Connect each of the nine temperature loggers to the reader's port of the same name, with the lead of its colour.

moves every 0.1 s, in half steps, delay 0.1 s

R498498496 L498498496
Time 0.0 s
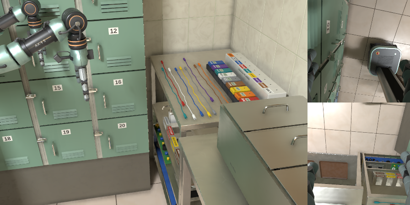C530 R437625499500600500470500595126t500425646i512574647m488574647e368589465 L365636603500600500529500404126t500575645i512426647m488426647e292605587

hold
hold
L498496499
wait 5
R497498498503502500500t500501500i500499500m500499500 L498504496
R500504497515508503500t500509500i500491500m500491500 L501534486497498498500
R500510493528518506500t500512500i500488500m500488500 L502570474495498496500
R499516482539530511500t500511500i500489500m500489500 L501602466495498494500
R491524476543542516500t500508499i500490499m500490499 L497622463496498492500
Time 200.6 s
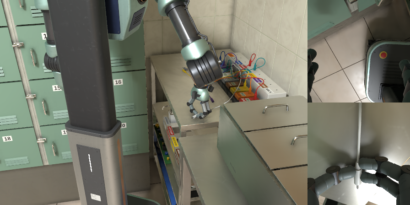C530 R545692554495600495568500426004t500487629i512508630m488509631e539604484 L403760610502599515594503466126t500575645i512426647m488426647e394628574

hold
R498492499
R498484499
R500476503
R502474507500500503500
R507480508504496511500
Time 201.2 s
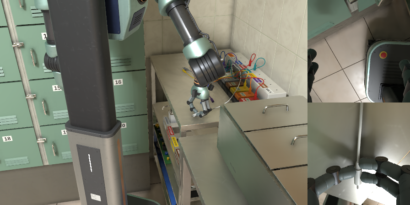C530 R545689554495600495568500426004t500488629i512508630m488509631e541602483 L403760610502599515594503466126t500575645i512426647m488426647e394628574

R511484508511492523500
R512482504512492534500
R510480497511494538500
R506476495513500537500
R504472498515506533500
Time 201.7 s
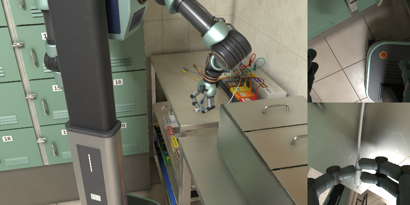C530 R547684556473596502569521431004t500488629i512508630m488509631e561587486 L403760610502599515594503466126t500575645i512426647m488426647e394628574

R505474516525514526500
R508480533535522516500
R513484550543526502500
R520488560548528488500
R525486561547528477500
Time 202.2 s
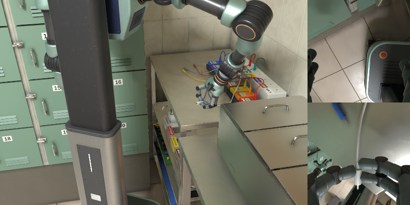C530 R550678563458585532553552433004t500488629i512508630m488509631e575568493 L403760610502599515594503466126t500575645i512426647m488426647e394628574

R528480556546530472500
R535470551544532468500
R543466539539534464500
R549458531533534462500
R559454521529538461500
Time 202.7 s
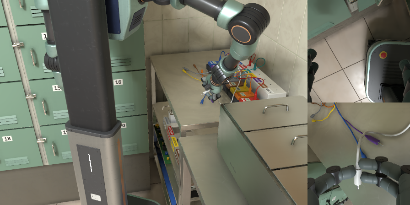C530 R560672578494570571552563443004t500488629i512508630m488509631e569570486 L403760610502599515594503466126t500575645i512426647m488426647e394628574

R567452507523540462500
R571452495519542461500
R579452481513546462500
R581454471507546463500
R583460462500548463500
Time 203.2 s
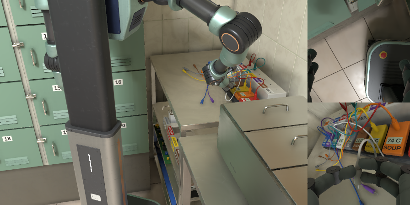C530 R583658578549546574549555433004t500488629i512508630m488509631e562574480 L403760610502599515594503466126t500575645i512426647m488426647e394628574

R586464457495550464500
R596466461488548466500
R607470472482546467500
R620474496481540469500
R623480516480532473500
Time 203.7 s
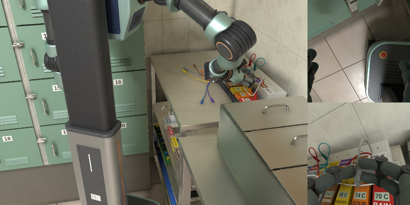C530 R607649568584531544532536412004t500488629i512508630m488509631e560581481 L403760610502599515594503466126t500575645i512426647m488426647e394628574

R622492523475530477500
R615508523471532479500
R577528517471528481500
R545544513471522486500
R514544508482512491500
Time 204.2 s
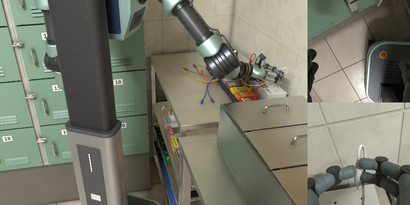C530 R638650572598517511509508401004t500488629i512508630m488509631e553605500 L403760610502599515594504466126t500575645i512426647m488426647e394628574

R500536503492504497500
R497518500
R498504499
hold
hold
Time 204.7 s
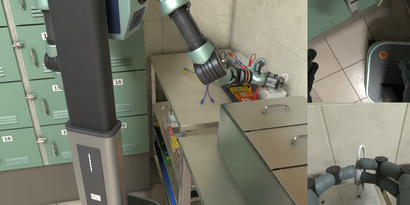C530 R640658573599514504504499400004t500488629i512508630m488509631e548614509 L403760610502599515594503466126t500575645i512426647m488426647e394628574

hold
hold
R498496499
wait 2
R497496498
hold
R498496499
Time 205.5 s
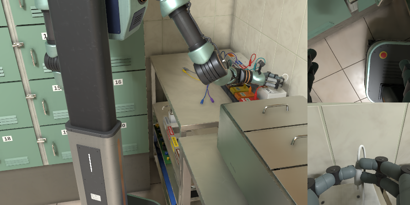C530 R640658573599515504504500400004t500488629i512508630m488509631e548613508 L403760610502599515594503466126t500575645i512426647m488426647e394628574

R498498499
R492504501496500495500
R483512503492500494500
R486514502494500495500
R497510500
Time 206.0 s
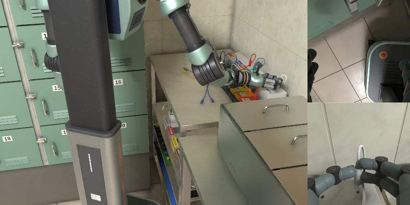C530 R638660573599512504504496400004t500488629i512508630m488509631e546615510 L403760610502599515594503466126t500575645i512426647m488426647e394628574

R501508498
R500508500
R498510499
R497510498
R497508498
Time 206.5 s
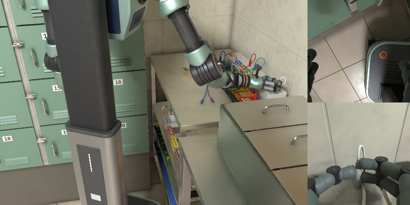C530 R639662573599511504504495400004t500488629i512508630m488509631e544617512 L403760610502599515594503466126t500575645i512426647m488426647e394628574

R498506499
hold
hold
R496512499
R494522498t500513491i500490494m500488493
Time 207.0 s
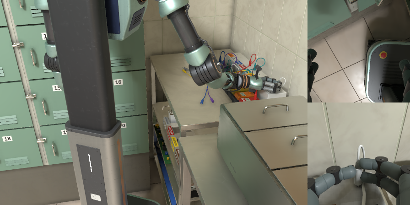C530 R639663573599511504504495400004t500488629i512508630m488509631e544617513 L403760610502599515594503466126t500575645i512426647m488426647e394628574

R492528497t500516490i500487493m500486492
R492532497t500516489
R495526496i500487493m500485491
R497524498t500516488i500486492
R500512497
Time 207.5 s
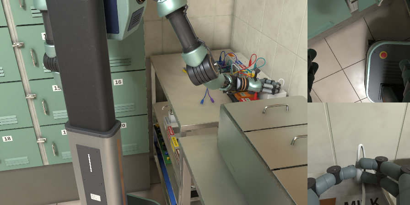C530 R638665573599509504504496400004t500488630i512508630m488510631e543618515 L402760610502599515594503466126t500575645i512426647m488426647e394628574

R502498497
R502494497
R502492497
hold
hold
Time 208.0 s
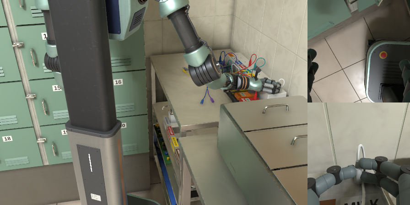C530 R638665573599512504504496400003t500488630i512508630m488509631e543618513 L403760610502599515594503466126t500575645i512426647m488426647e394628573

R501496498t500515490i500489493m500487492
R498498499t500506495i500497497m500495496
Rt500496499i500507500m500505499
R501498498t500492500i500511500m500509499
Rt500492500i500512501m500510500
Rt500493501i500507501
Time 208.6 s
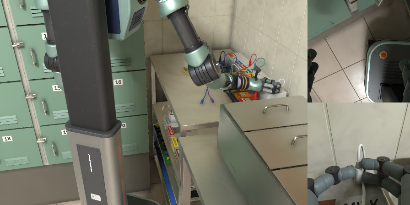C530 R638665573599511504504496400010t500485629i512512630m488513630e543618514 L403760610502599515594503466126t500575645i512426647m488426647e394628574

R498496499t500498500m500503500
hold
Rm500499500
hold
R494496498
R482492497
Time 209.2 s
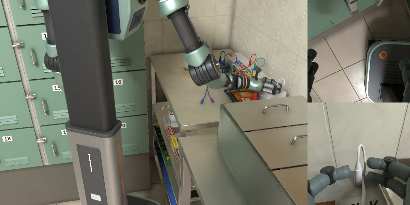C530 R638665573599511504504496400022t500480629i512519631m488519631e543617514 L403760610502599515594503466126t500575645i512426647m488426647e394628574

R470484497
R462472497
R460460498504500505500
R459450502514496518500
R454450506521486528500
